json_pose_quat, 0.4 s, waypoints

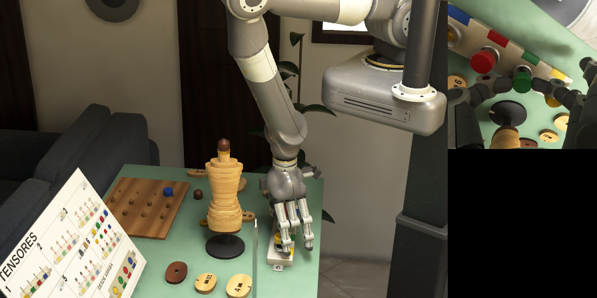R 236 175 57, 0 0 -100, -84 54 0, 25, tips 0 -26 158, 30 96 175, 0 23 160, -30 97 175. Base. Camera -520 1336 981, 56 -69 -45, -78 -63 -1
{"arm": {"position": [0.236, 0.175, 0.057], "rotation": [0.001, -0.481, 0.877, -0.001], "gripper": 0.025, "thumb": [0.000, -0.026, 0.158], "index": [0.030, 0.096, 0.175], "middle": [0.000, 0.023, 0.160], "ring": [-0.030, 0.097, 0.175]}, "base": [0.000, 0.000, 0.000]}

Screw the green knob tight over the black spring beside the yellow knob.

{"arm": {"position": [0.235, 0.175, 0.057], "rotation": [0.001, -0.567, 0.824, -0.001], "gripper": 0.028, "thumb": [0.000, -0.028, 0.158], "index": [0.030, 0.096, 0.176], "middle": [0.000, 0.025, 0.160]}}
